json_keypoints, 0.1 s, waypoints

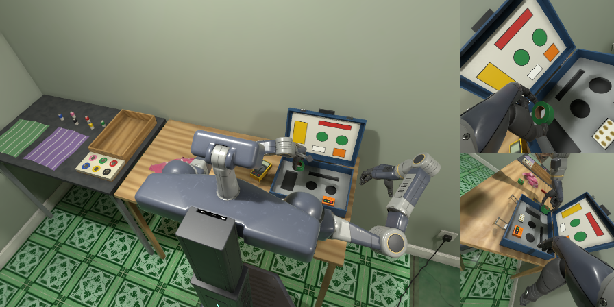R 450 -448 153, 0 0 -100, 28 96 0, 96, tips 15 -12 123, 21 106 124, 4 106 125, -13 107 122, -28 104 102. L 512 -116 124, -1 0 -100, -96 27 0, 28, tips 15 -17 124, 15 -76 125, 6 -45 63, -10 -42 56, -22 -42 51. Base. Camera -428 -274 1250, 59 32 -74, 37 -92 -10
{"right": {"points": [449.6, -448.2, 273.3, 433.8, -504.2, 153.4, 465.9, -392.8, 153.2], "thumb": [15.0, -12.1, 123.1], "index": [21.1, 105.7, 124.2], "middle": [4.0, 106.3, 125.3], "ring": [-12.5, 106.7, 121.6], "little": [-28.1, 104.4, 102.2]}, "left": {"points": [512.4, -115.8, 243.5, 488.5, -109.6, 123.7, 534.9, -122.4, 123.4], "thumb": [15.2, -17.2, 124.3], "index": [14.9, -76.0, 125.3], "middle": [6.4, -44.7, 62.5], "ring": [-9.9, -42.4, 56.1], "little": [-22.1, -41.5, 50.8]}, "base": [0.0, 0.0, 0.000]}

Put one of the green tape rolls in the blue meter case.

{"right": {"points": [449.4, -447.6, 273.2, 433.6, -503.5, 153.3, 465.8, -392.1, 153.1], "thumb": [14.9, -12.0, 123.1]}, "left": {"points": [498.1, -201.0, 243.5, 482.1, -196.7, 123.5, 513.9, -205.6, 123.5], "thumb": [16.2, -35.2, 120.8], "index": [17.0, -57.7, 121.6], "middle": [6.4, -44.7, 62.4], "ring": [-10.0, -42.2, 56.3], "little": [-21.6, -41.6, 51.1]}, "base": [0.4, -0.3, -0.001]}
